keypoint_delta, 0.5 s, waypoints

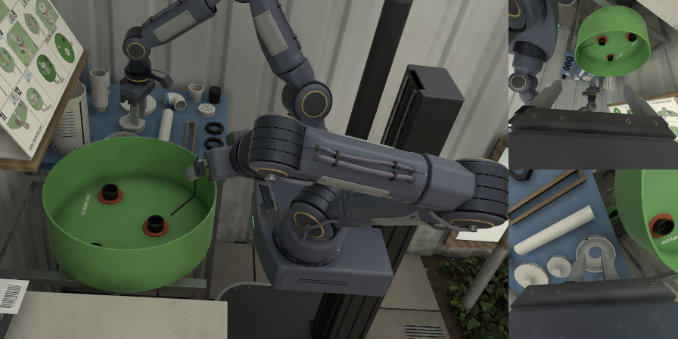R -214 836 1208, 0 100 0, -31 0 -95, 26. L 23 567 694, -27 73 63, -92 0 -39, 110. Base. Camera 1749, 8 63 77, 99 -13 0

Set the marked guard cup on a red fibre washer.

R481580563506499498492499504 L500500500 B500500500
